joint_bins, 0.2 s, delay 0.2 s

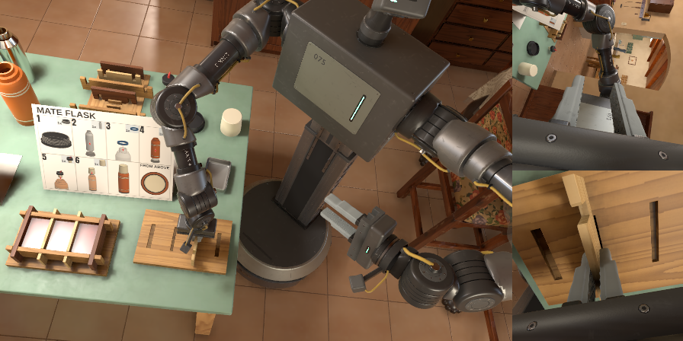R joints 78 2 -124 73 -53 -2 -54, 513 -77 61, 0 0 -100, 61 -79 0, 7. L joints -43 116 42 119 8 48 -2, 430 195 598, -9 -97 -24, -15 -23 96, 32. Torso joints 896. Camera 836 235 1286, -45 -24 -86, -67 73 14

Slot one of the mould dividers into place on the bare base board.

127 129 129 128 128 127 127 0 128 128 128 128 128 128 128 73 128
